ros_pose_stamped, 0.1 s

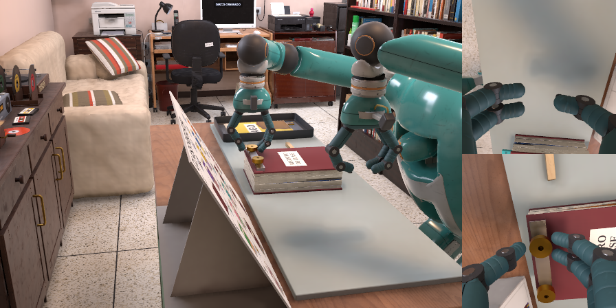R 569 -80 95, 0 -1 -100, -98 20 0, 30, tips 0 -24 145, 12 23 146, -12 23 147. L 470 268 147, -1 1 -100, 100 -10 -1, 30, tips 0 24 129, 12 -23 131, -12 -23 130. Base. Camera 932 1011 488, -26 -90 -34, -96 27 0
right_pose: {position: {x: 0.5693, y: -0.0797, z: 0.0947}, orientation: {x: 0.633, y: -0.774, z: 0.001, w: 0.003}}
right_gripper: {position: 0.0300}
right_thumb: {thumb_x: 0.0000, thumb_y: -0.0244, thumb_z: 0.1452}
right_index: {index_x: 0.0115, index_y: 0.0227, index_z: 0.1464}
right_middle: {middle_x: -0.0115, middle_y: 0.0228, middle_z: 0.1468}
left_pose: {position: {x: 0.4695, y: 0.2680, z: 0.1470}, orientation: {x: -0.740, y: -0.673, z: -0.001, w: 0.005}}
left_gripper: {position: 0.0300}
left_thumb: {thumb_x: 0.0000, thumb_y: 0.0245, thumb_z: 0.1292}
left_index: {index_x: 0.0115, index_y: -0.0225, index_z: 0.1308}
left_middle: {middle_x: -0.0115, middle_y: -0.0228, middle_z: 0.1305}
base: {forward: 0.0000, left: 0.0000, turn_left: 0.000}

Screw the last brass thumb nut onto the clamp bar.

right_pose: {position: {x: 0.5691, y: -0.0785, z: 0.0946}, orientation: {x: 0.799, y: -0.601, z: 0.002, w: 0.002}}
right_gripper: {position: 0.0301}
right_index: {index_x: 0.0115, index_y: 0.0225, index_z: 0.1466}
right_middle: {middle_x: -0.0115, middle_y: 0.0231, middle_z: 0.1469}
left_pose: {position: {x: 0.4693, y: 0.2682, z: 0.1464}, orientation: {x: -0.740, y: -0.672, z: -0.001, w: 0.006}}
left_thumb: {thumb_x: 0.0000, thumb_y: 0.0244, thumb_z: 0.1292}
left_index: {index_x: 0.0115, index_y: -0.0232, index_z: 0.1308}
left_middle: {middle_x: -0.0115, middle_y: -0.0222, middle_z: 0.1305}
